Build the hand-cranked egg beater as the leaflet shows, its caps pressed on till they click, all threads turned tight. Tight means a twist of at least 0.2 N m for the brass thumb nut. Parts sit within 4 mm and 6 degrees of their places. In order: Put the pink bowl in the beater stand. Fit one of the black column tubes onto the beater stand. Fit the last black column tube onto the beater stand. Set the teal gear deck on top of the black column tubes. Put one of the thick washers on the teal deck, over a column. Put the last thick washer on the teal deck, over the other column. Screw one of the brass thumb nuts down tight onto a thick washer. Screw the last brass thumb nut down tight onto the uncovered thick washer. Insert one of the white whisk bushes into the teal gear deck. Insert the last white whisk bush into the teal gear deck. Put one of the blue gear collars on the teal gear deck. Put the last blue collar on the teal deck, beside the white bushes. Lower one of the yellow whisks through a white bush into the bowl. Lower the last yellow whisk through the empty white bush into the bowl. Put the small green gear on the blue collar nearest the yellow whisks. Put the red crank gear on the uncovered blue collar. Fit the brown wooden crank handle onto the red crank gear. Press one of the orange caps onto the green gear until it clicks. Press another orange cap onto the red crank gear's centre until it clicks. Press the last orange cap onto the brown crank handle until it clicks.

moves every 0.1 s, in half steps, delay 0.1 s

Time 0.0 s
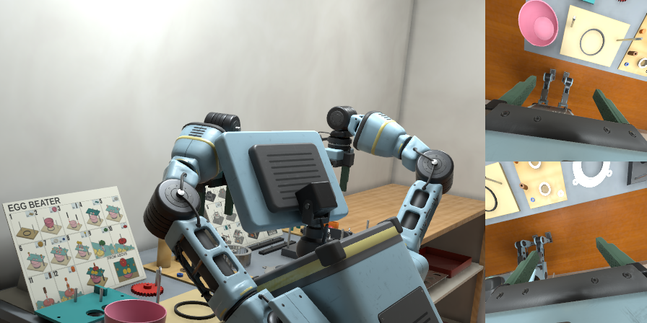C509 R575593742500600500556500583110e632565698 L491598657500600499555500583110e471579593

hold
R500496500 L500496500
R502488500e506502515 L500486500e505484497
R502476498e511496522 L502474498e507472495
R502466498e509484519 L502464498e507462495
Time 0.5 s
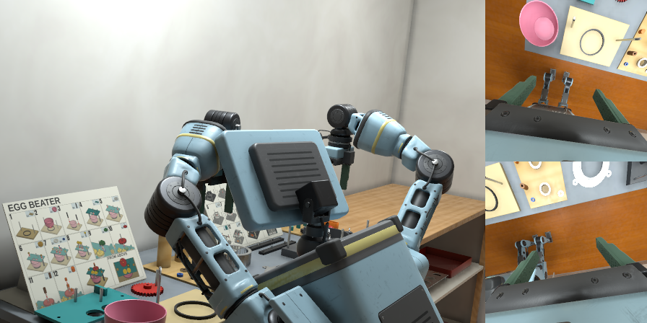C509 R575590742500600500556500583110e633565700 L491595657500600500555500583110e472576592

R500456500e504476517 L500458498e508458497
R500448500500500502500e500470514 L500448500e514454498
R500450500e501468508 L500450500500500502500e514456500
R502456500e501466506 L502456500e510458497
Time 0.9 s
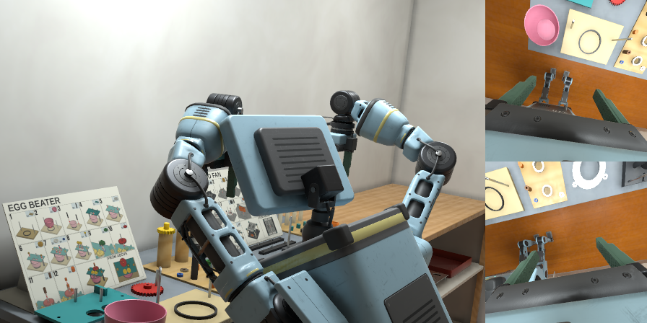C509 R576579741499600500556501583110e633558703 L491584657500600499555501583110e475566592

R500456500e499464506 L502456500e508458497
R498456500e499464504 L500456500e508456497
R500458500e501464504 L500458500e508458497
R502458498e502464502 L500458500502500500500e508458497
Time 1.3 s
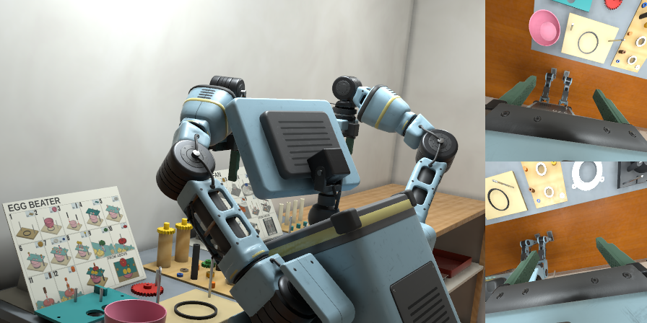C509 R576568741499600500556501583110e633550704 L492573657499600500555501583110e477557591

R502460500e502464502 L500460500e506460497
R500460500502500500500e502464502 L500460500e508460499
R500462500e504464503 L500462500e508460499
R500464500e504462503 L502462500e508460499
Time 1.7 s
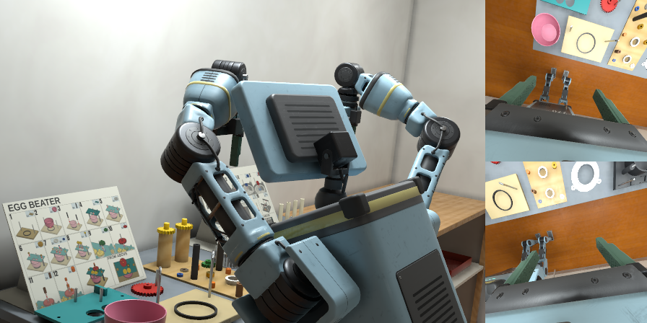C509 R576560741499600501556500583110e634542705 L492565657499600500555500583110e478548591

R500460500e504460503 L502460500e508460499
R500456500e502458500 L500456500e510458497
R500460500e502458500 L498458500e510458497
R500464500e504460503 L498464500e510460497
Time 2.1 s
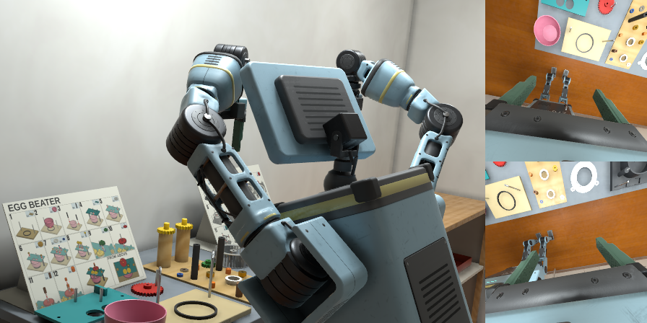C509 R576550741499600501556500583110e634533705 L492555657499600500555500583110e481538590

R498470502e503462505 L498472502e508464497
R496480501498500500500e505464505 L498480502e505470497
R496492501e501478506 L495492503498500498500e502484498
R495500503500500498500e497496506 L495502503
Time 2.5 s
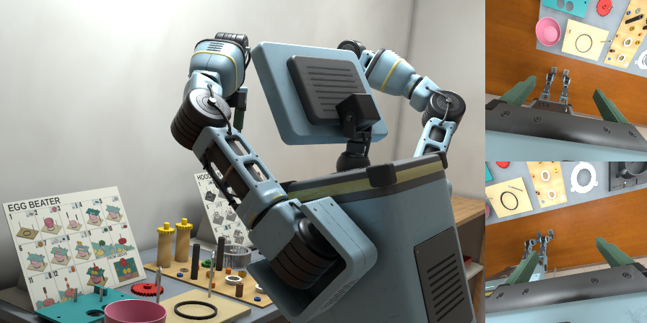C509 R575546741499600500556501583110e635525706 L491551657500600500555500583110e482532590

L498506502
hold
hold
hold
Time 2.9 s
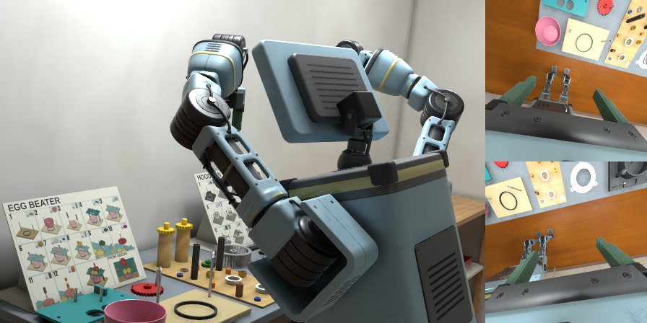C509 R575547742500600500556500583110e634526706 L491552658500600499555500583110e482533590

B501498503
R500500500 B505493514
B511486529
R499502506498500500500 B517479543
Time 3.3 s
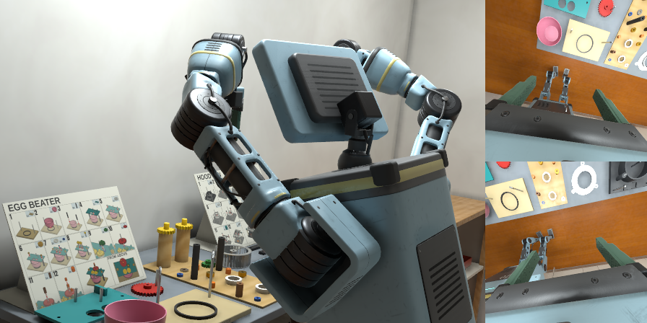C509 R566546746500600500551500586110e629526712 L487552656500600500550500587110e482532589

B521474553
B523471559
B523471559
R500498498 B521473555
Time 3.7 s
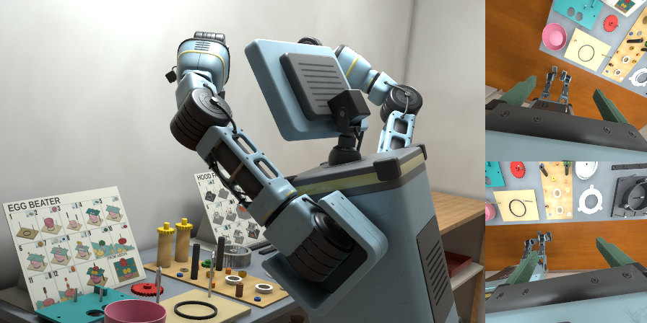C509 R540547757500600499537500593110e606526735 L477552657500600500536500593110e482533588

B518478546
B513484534
B506492518
hold
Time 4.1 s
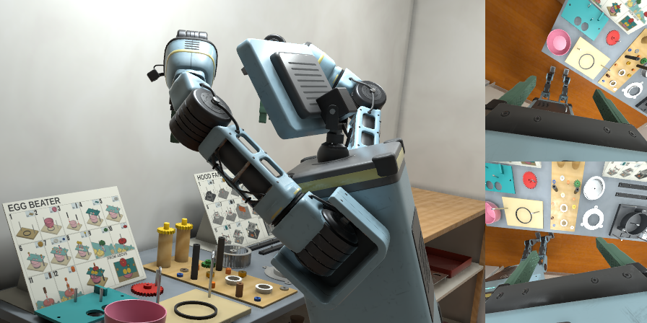C509 R521547762501600499526501596110e589526747 L469553655501600499526500597110e482533588

hold
hold
hold
hold
